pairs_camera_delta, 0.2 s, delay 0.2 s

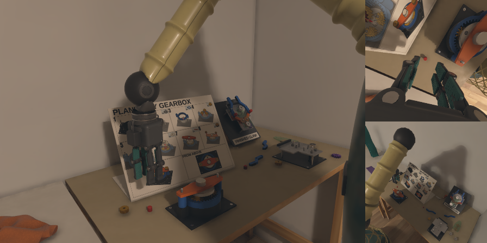R -94 141 700, 3 96 26, 75 15 -65, 40. Base. Camera 431, -3 -97 -26

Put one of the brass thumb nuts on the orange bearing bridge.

position x=-64 y=+50 z=+9 rotation rx=+0.1 ry=-4.9 rz=-1.1 | base forward=+0 left=+0 turn_left=+0.0
